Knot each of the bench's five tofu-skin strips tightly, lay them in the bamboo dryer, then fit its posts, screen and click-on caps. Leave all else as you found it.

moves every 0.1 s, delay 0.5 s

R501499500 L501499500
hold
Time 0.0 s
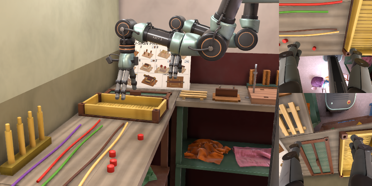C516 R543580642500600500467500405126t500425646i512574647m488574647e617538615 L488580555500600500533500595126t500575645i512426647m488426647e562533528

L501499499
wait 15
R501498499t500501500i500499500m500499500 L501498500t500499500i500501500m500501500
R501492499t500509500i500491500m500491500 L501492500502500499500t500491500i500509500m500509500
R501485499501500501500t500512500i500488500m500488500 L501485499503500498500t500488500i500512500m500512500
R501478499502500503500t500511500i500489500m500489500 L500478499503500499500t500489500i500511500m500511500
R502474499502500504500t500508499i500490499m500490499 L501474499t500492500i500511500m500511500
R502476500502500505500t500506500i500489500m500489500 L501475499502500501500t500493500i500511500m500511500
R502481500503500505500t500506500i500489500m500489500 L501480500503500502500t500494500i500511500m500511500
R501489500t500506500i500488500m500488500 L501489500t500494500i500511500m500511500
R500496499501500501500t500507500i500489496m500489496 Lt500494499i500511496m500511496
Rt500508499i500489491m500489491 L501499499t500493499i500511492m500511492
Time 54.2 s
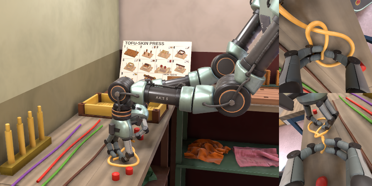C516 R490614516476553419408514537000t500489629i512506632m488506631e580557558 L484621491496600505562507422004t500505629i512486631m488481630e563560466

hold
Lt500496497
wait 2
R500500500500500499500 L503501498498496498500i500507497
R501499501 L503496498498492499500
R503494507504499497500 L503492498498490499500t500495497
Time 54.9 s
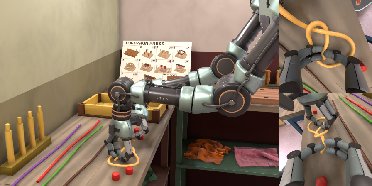C516 R490614516476553419408514537000t500489629i512506632m488506631e580557558 L484621492495600505562507422001t500504628i512487630m488485628e563560466

R506489514509497495500 L502487499498490499500
R509483522513496494500 L502482500499490499500
R512481528515496495500 L502479500499491499500
R513478533517495496500 L502477498499491499500
R513477534518495497500 L501477498500491499500
R513477535518495497500 L502477496500491500500m500502500
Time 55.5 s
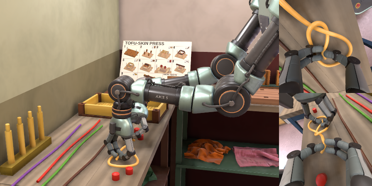C516 R491613518478557421408516536000t500489629i512506632m488506631e580558558 L485619491496600503570505429000t500504628i512487630m488486628e564561467

R514477535518495497500 L503475494500491500500
R514477535518496499500 L505475493500491500500i500508497
R514477536518496500500 L504475492500491501500m500502499
R515479536517496502500 L504479493499491501500
R514481536517496504500 L504482494499491500500t500494496
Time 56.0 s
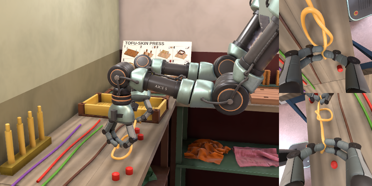C516 R496603535489579440406512533000t500489629i512506632m488506631e582559558 L485608490497600502581503442000t500504628i512487631m488486628e563560469

R514486538517497505500 L504483494500491501500
R513490538517498504500 L504484493501491503500
R511495535517498502500 L504488494503490505500m500502499
R508497529516498500500 L503491496504490505500
R506499522512499499500 L502492497503491503500
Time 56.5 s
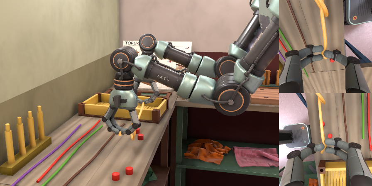C516 R503592555491594468404501529000t500489629i512506632m488506631e583559559 L487596487496600501590504456000t500504628i512487631m488486629e564560468

R505499515509499498500 L502493497501492501500
R503499508 L501496498500495500500
R501499503 L501498499500498500500
hold
hold
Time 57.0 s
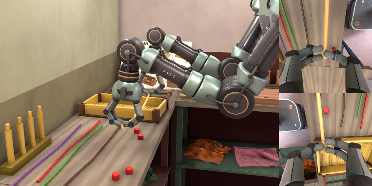C516 R508589574487599496403488523000t500489629i512505631m488506631e587562560 L488590484489599503596511473000t500504628i512487631m488486629e566562467

hold
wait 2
R502499504501500501500 L500499495500500501500
R503499506 L499499493
R503500506 L499499493
hold
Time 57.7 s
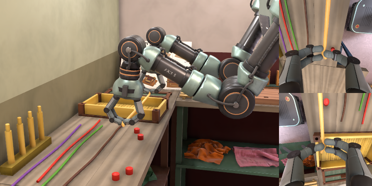C516 R509589577488599501403488522000t500489629i512505631m488506631e587562559 L488589484489599503597512479000t500504628i512487631m488487629e567562467

hold
Ri500492496
hold
R502499504 L500499494
R502499506 L499499492
R502499506t500509495
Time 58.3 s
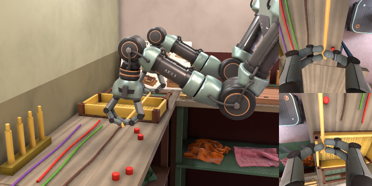C516 R509589578488599502403488522000t500489630i512505631m488505631e588562560 L488589483488599504597512479000t500504628i512488631m488487629e567562465

R502499505m500493496
hold
hold
B500497500
B502489500
B504477500
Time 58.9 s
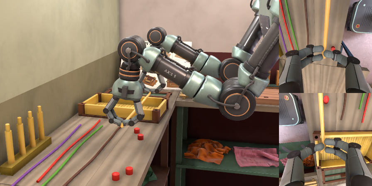C516 R509589578488599501403488522000t500489630i512505631m488504631e588562561 L488589482488599504597512479000t500504628i512488631m488487629e566562465

B506465500
B508454500
B510446500
B511439499
B511435499
B512435500
B512435500
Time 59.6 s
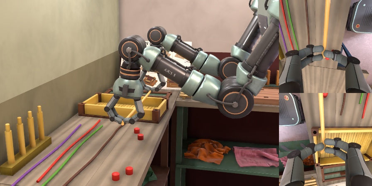C516 R510588586488599502403488521000t500489630i512505631m488504631e588562569 L488589490488599505597512479000t500504628i512488631m488487629e567562473

B511440499
B509445499
B508454500
B507464500
B505474500
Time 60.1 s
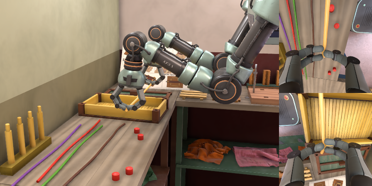C516 R511589619488599502403488522000t500489630i512505631m488504631e590562602 L490589523488599504597512479000t500504628i512488631m488487629e568562506

B502488500
hold
hold
R501498498 L501499498500500500500 B500500500
R501499501500500500500 L501499501
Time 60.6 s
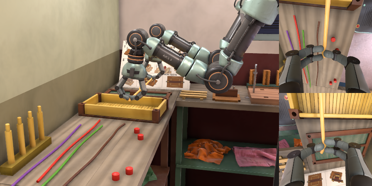C516 R513589648487599501403488522000t500489630i512505631m488504631e591562629 L491588552488599504597512478000t500504628i512488631m488487629e570562534

hold
R505498499498498502500 L504500504502503500500
R511494489496495506500 L512501508506507500500
R515492478492492508500 L521502515511510499500
R514491469488491508500 L529503524515511497500
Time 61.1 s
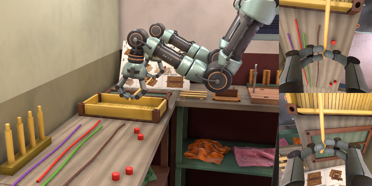C516 R513588649488599502403487522000t500489630i512505631m488504631e591562632 L491589554488599504597512479000t500504628i512488631m488487629e570562537

R503496467487490505500 L530505530517511494500i500507496
R485504470487490500500 L526507535517511492500
R470510476490491495500 L516509537516511490500
R463514481495491492500 L505511540515512488500
R464517484499491494500 L492513539510512489500
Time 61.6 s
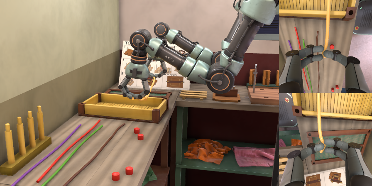C516 R516587646481598495403482517000t500489630i512504631m488504631e597564631 L496589559489599513595514472000t500504628i512488631m488487629e573564537

R464519486502491498500 L483514537503511492500
R468521490504492501500i500492496 L477515532498510498500
R468522491503492503500 L474517529495511503500
R469524493501492504500 L472520525494510508500
R468525494499492504500m500493496 L471521522495510512500
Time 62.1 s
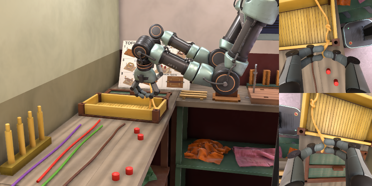C516 R508590632487596475401487503000t500489630i512504631m488504631e589561630 L506593578509591541589511457000t500504628i512488631m488487629e575564538

R473522496498492503500 L474519517497510513500
R478517497497492502500 L478515513498510511500
R485512498497493501500i500493496m500494496 L485510510500508508500t500495497
R494505499t500503497i500500498m500501498 L493505505500504505500t500502499i500502498m500500501
Rt500496498i500510499m500510499 Lt500511500i500496499m500497501
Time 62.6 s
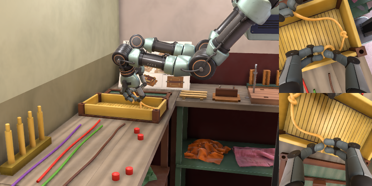C516 R489602625491597476402487487000t500489630i512504631m488504631e574551630 L493603595519592535579507439000t500504628i512488631m488487629e557552548

Rt500492499i500514499m500514499 L502498499t500515501i500493500m500495502
Rt500491500i500513500m500513500 Lt500514502i500492501
Rm500507501 Lt500507501i500495501
Rt500498500 Li500498500
Ri500501500
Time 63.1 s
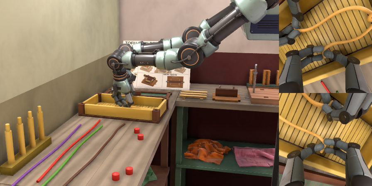C516 R478611624492595471404485475000t500489630i512504631m488505631e561537636 L482611602509595530567516428000t500504629i512488631m488487629e549543552

hold
hold
hold
hold
hold
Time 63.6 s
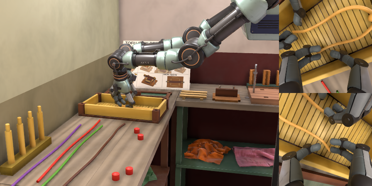C516 R479611624492595471404484475021t500480629i512518630m488518631e561537636 L483611602509595530567516428021t500519630i512481631m488482631e550544552

hold
hold
hold
R502498499
R503498499
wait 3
R502489500 L501487499497500499500
R503480501500501500500t500499500i500501500m500501500 L501475499495503498500
R509473505505509498500 L500471495494516502500
R517473510510518494500 L500478488495531507500t500502500i500499500m500498500
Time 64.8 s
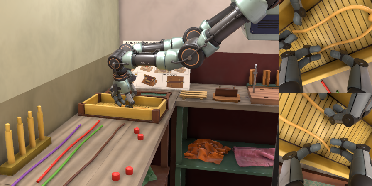C516 R479610624492595471404484475021t500480629i512519630m488519631e562538635 L482611602509595530567516428021t500520630i512481630m488482631e550544552

R525481515513524492500m500501500 L499484484496541509500
R529494520514526491500 L499492482496544508500
R527501518512524491500 L498497482496546507500
R520502514509518493500 L497499483496546506500
R511501508505510496500 L497500483497546505500
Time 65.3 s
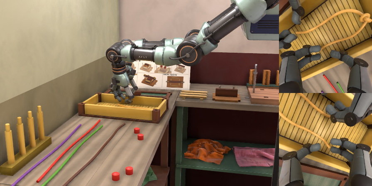C516 R480604625491596474403486480022t500480629i512519631m488519631e565541634 L482603600511597523560512421021t500520630i512481630m488482631e549541554

L498500482499547505500
L499500481500546505500
L499500481501545505500
L499500482500545505500
L498500482500546505500
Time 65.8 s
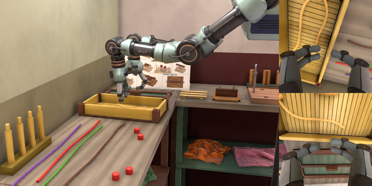C516 R492600634499600497402499519023t500479629i512520631m488520631e572549628 L481599591509599507484509402024t500521629i512480631m488480631e548540554

L498500482500546503500
L499501483500543502500
L499500489500528501500
hold
hold
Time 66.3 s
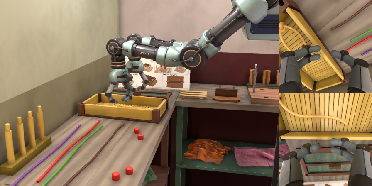C516 R493600635500600499403501523023t500479629i512520631m488520631e572549628 L479600582503600501416503447024t500521629i512480631m488480631e552545552

hold
hold
hold
R501499500
hold
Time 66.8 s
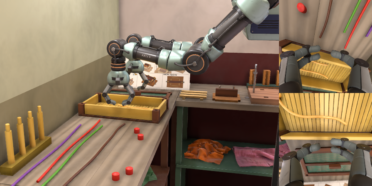C516 R493600635500600499403501522023t500479629i512520631m488520631e572549628 L478600575500600500400500502024t500521629i512480631m488480631e553548548

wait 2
B500506500
B499517500
L501499498 B498530500
R500498495501500500500 B497542500
R500498494 B497552500
B497559500
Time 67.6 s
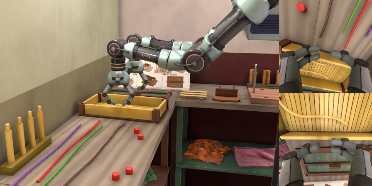C516 R493600635500600499403501522023t500479629i512520631m488520631e572549628 L478600575500600500400500501024t500521629i512480631m488480631e553548548

B497563500
B497567500
B497564499
B496562500
B496555500
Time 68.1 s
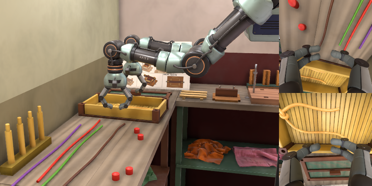C516 R490600619500600499403501522023t500479629i512520631m488520631e569549611 L475600559500600500400500501024t500521629i512480631m488480631e550549531

B497548500
B498539500
B499526500
B500514500
hold
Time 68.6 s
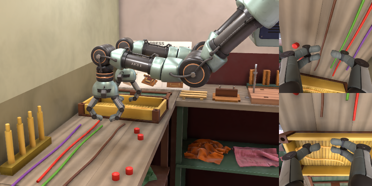C516 R484600584500600499403501523023t500479629i512520631m488520631e564549577 L469601525500600500400500501024t500521629i512480631m488480631e545548498

hold
hold
hold
hold
hold
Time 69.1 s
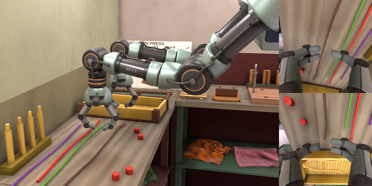C516 R481600566500600500403501523023t500479629i512520631m488520631e560549559 L466601506500600501400500501024t500521629i512480631m488480631e541548480

hold
hold
hold
R501504498 L501504498
R500510496 L501510496
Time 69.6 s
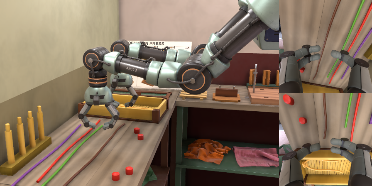C516 R481600567500600499403500523023t500479629i512520631m488520631e560549560 L466600507500600500400500501024t500521629i512480631m488480631e541548480

R500513495500499500500 L501513495
R499512496 L500512496
R500507498 L501507497
hold
hold
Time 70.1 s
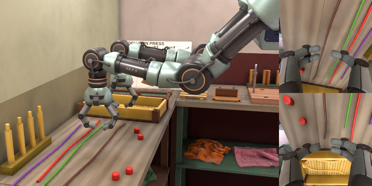C516 R481601567500600499403500523023t500479629i512520631m488520631e560549559 L466601507500600500400500501024t500521629i512480631m488480631e541548480

hold
hold
hold
R501508499500506501500 L501507500500504500500
R502517499499511502500 L502517500499509499500
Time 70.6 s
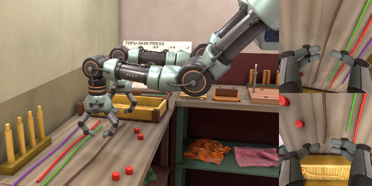C516 R481606565500600499402500522023t500479629i512520631m488520631e560548559 L466606505500600500400500501024t500521629i512480631m488480631e542549478

R503526500499512503500 L503526499499511498500
R502529500500511504500 L502529499500510498500
R502528500501507503500 L502527499
R502521500502502502500 L502521500
R501510500 L502511500
Rt500499501
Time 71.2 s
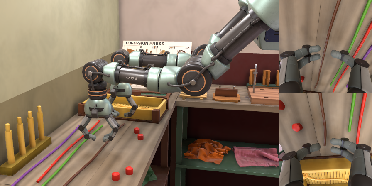C516 R481611565498600498405499531023t500479629i512520631m488520631e561549559 L467611505501600499400501510024t500521629i512480631m488480631e541549478

R501503500500500500500t500504501i500495500m500495500 Lt500495501i500504500m500504500
hold
Ri500495500 Li500504501m500504501
Rt500502502i500495500m500496501 Li500504501m500504501
Ri500495501m500496501 Lt500498502i500504501m500504501
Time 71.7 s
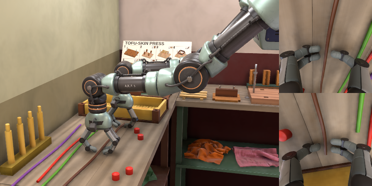C516 R481621565494600500408495539023t500480628i512520631m488520630e563551560 L467621505502600500401502516023t500521628i512481630m488480630e538547477

Rt500502501i500495500m500496500 Lt500498501i500505500m500505500
Rt500502501i500495500m500495500 Lt500497501i500505500m500505500
Rt500503501i500495500m500495500 Li500505500m500505500
Ri500495500 Lt500497501i500504501m500504501
Rt500503501i500495500m500496500 Lt500497501i500504501m500504501
